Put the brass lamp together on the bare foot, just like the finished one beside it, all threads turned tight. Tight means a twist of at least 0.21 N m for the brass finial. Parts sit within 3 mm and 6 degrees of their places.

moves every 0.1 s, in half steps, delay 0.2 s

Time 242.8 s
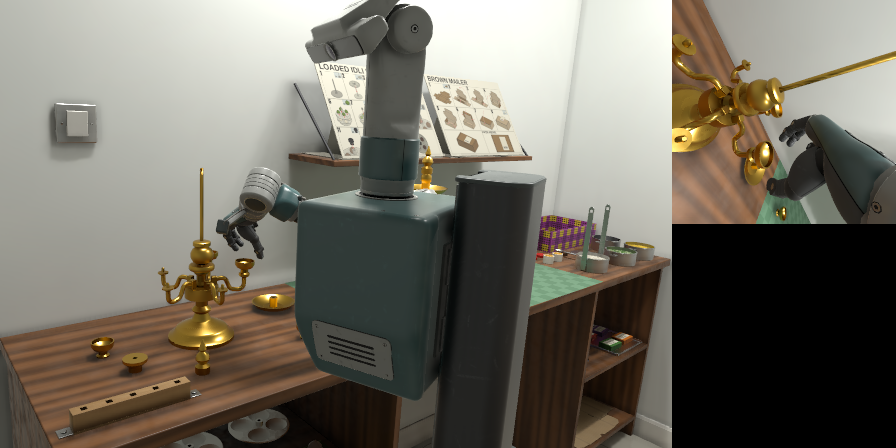C512 R457580558524585546422489562059t515510624i524583626m506583625r490541566l479539559e537576538

R581564493483528508500
R565580479483530508500
R555590472483530508500
R549592475483530508500
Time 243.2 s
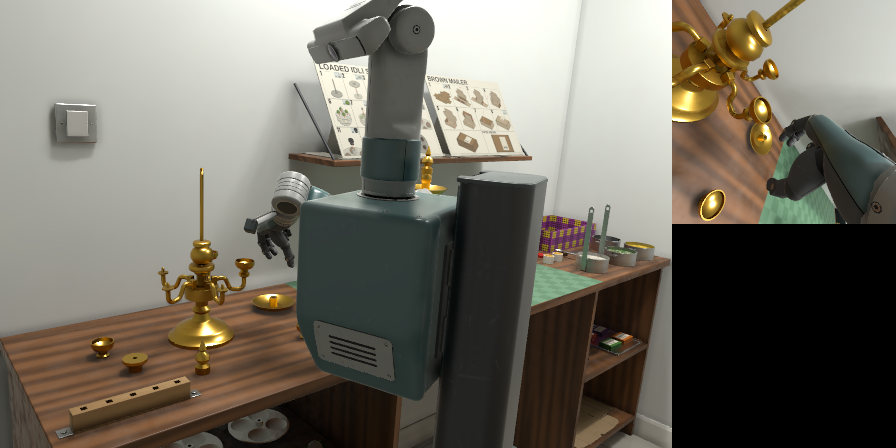C512 R476588560527591532435492576059t515510624i524583626m506583625r490541566l479539559e556573538

R545592480486528508500
R534578486491522507500
R521556491494514505500
R509534495497508502500
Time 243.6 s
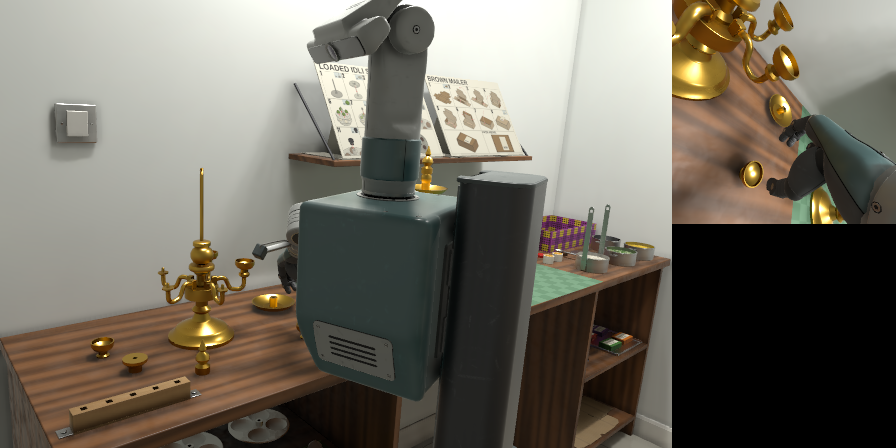C512 R487608555526595516453498588059t515510624i524583626m506583625r490541566l479539559e568574534

R503516498
R502506499
R500500497500500500500
hold
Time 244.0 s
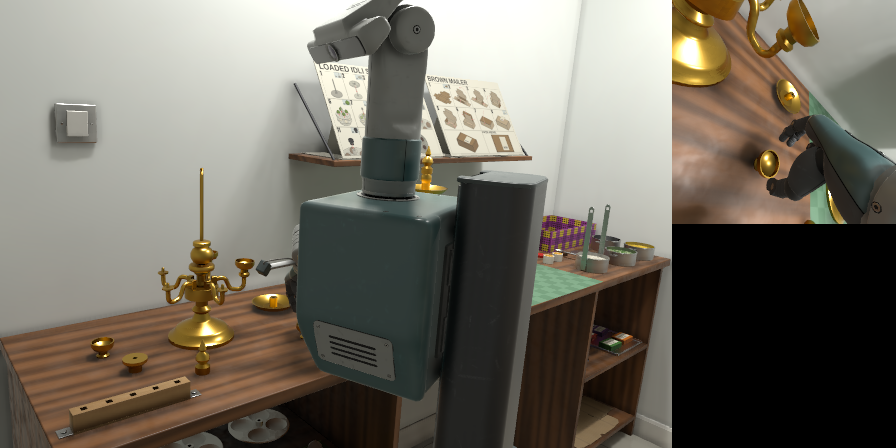C512 R489617554524596511459500591059t515510624i524583626m506583625r490541566l479539559e571575532

R500498497
hold
R502506496
R503516495498500501500
R506526495t500501500m500499500
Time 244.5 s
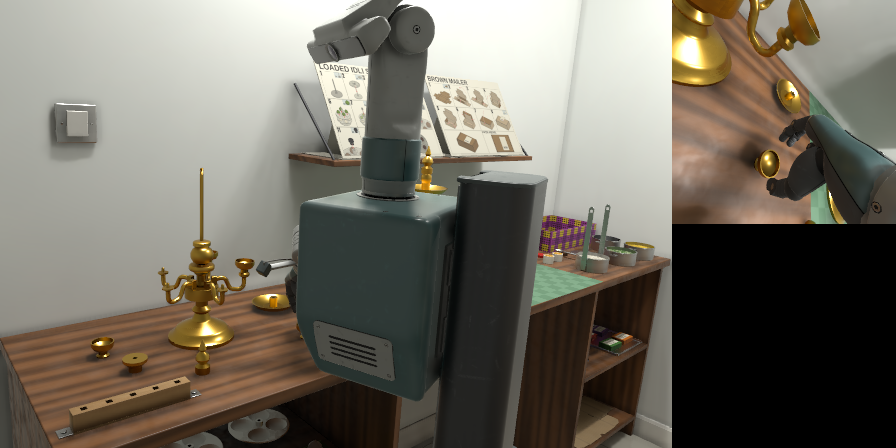C512 R490617554524596511459500591059t515510624i524583626m506583625r490541566l479539559e571575532

R505528496t501506500i500497500m500497500r500500499
R502524496t500502500i500498500m500498500r500499500
R499516496501500502500t500504500m500498500
R500508497t501512499i499494499m500494499r500500498l500501498
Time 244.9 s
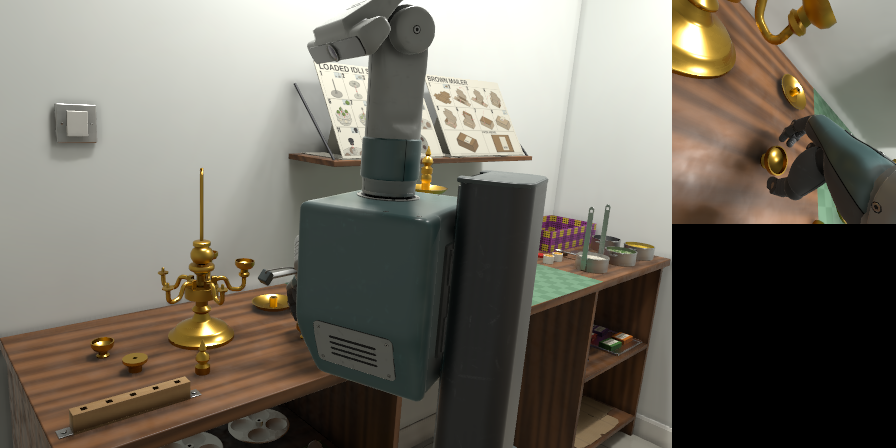C512 R491623554524597510459500591054t515513624i524582626m506582625r490541566l479539559e572576531

Rt500503500i500498500m500498500r499500500l501500500
Rt500497500r500500501l500500501
Rt499500500i500498500m500498500
Rt500504500i500495500m500495500
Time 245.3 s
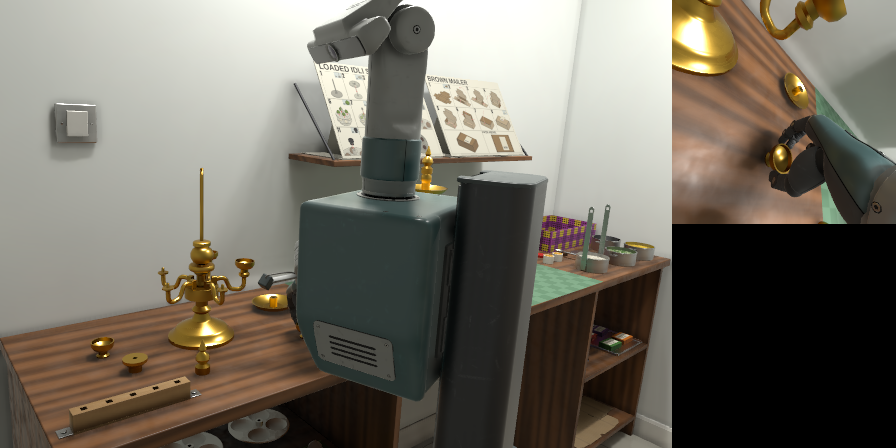C512 R490624554523597511459500591044t515519624i523578625m506578625r490540565l479539559e573577530

Rt500504500i500495500
Rt500504500i500495500m500495500
Rt500499500i500494500m500501500
Rt500505499i500498499m500498499r500500499
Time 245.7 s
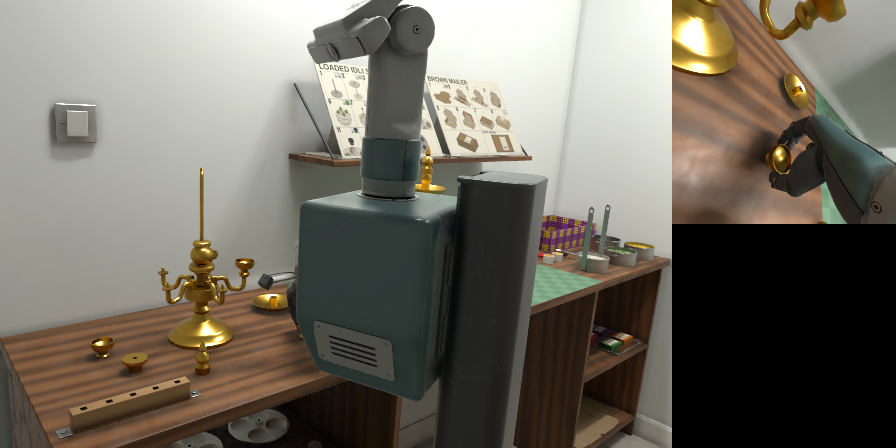C512 R490624554523597511459500591041t515519624i524574626m506575625r490540566l478539560e573577530

Rt501514497i499495498m500494498r500500497l501500498
Rt501517497i499494499m500493498
Rr500500497l501501497
R500488497t501515497i499493499m500492498r500500497e502486506
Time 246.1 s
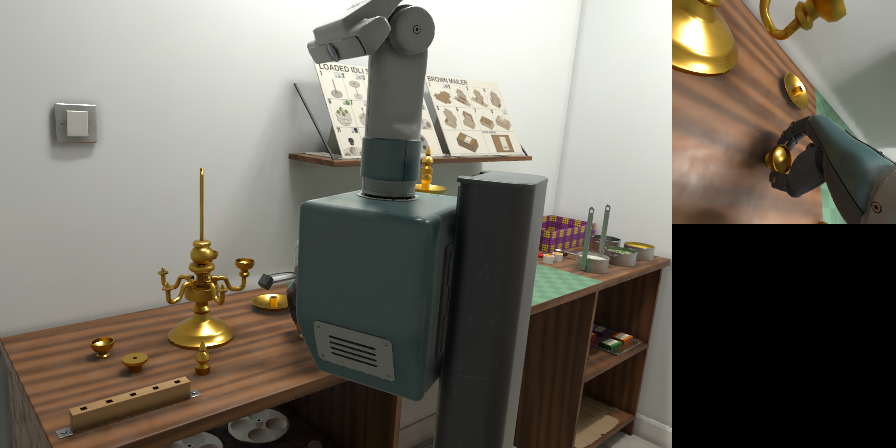C512 R490624554523597511459500591038t515520624i524573625m506574625r490540564l479539559e573577530

R500476497i499492498r500500497l501500497
R500462497t501515497r500500497l500500498
R499456496t501516497r500500497l500500498
R500460497t501518496i499491499m500491498r500501497l500500498
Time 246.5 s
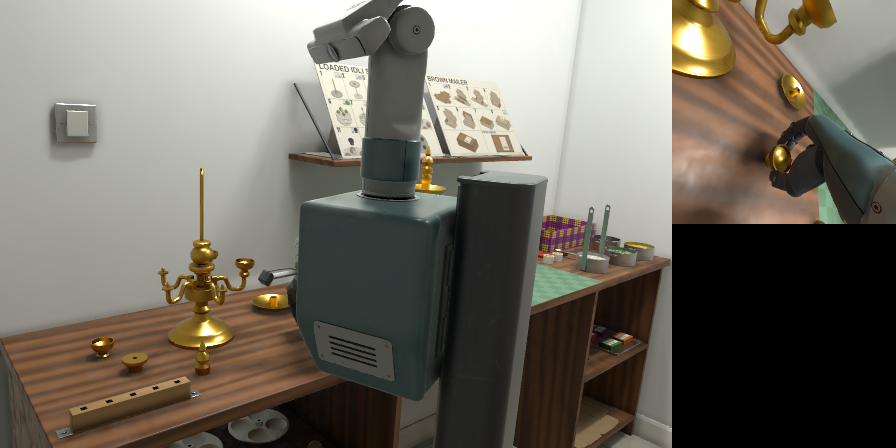C512 R491621554523597511459500591038t515521624i524573625m506574625r490540561l479540555e573575531

R500472497t502520495i499490498m500490497l500501498
R500484497l500501498
R499490498r499501499
Rr499501499l500501499
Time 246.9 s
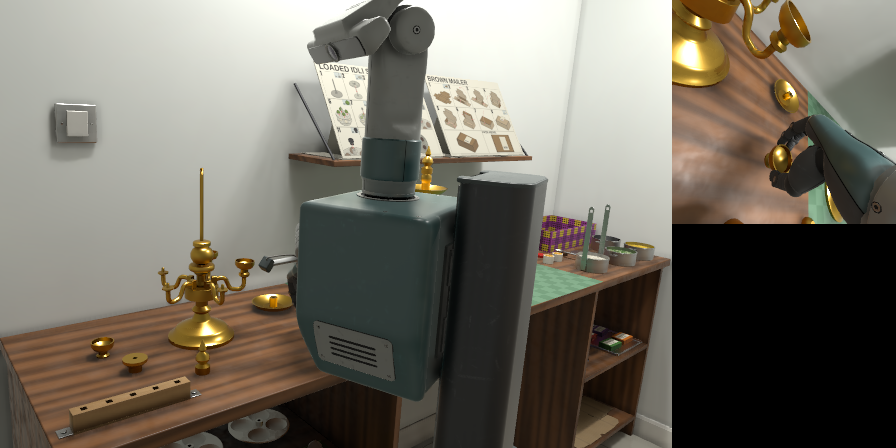C512 R490615553523597511459500591037t515521624i524572625m506574625r491541558l479540553e572572532

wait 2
Rr500501499
R499496496
R493476491500502500500
R480454485500504500500
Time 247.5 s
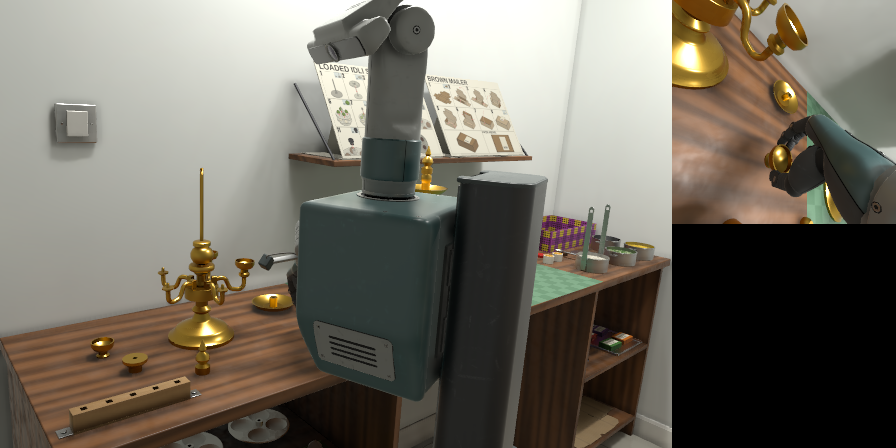C512 R490614554523597511459500591037t515521624i524572625m506574625r490542556l478542551e572572533

R461434472500504500500
R445426462500504500500e411528516
R443434463500504500500e414500524
R453450469500504500500e436454532
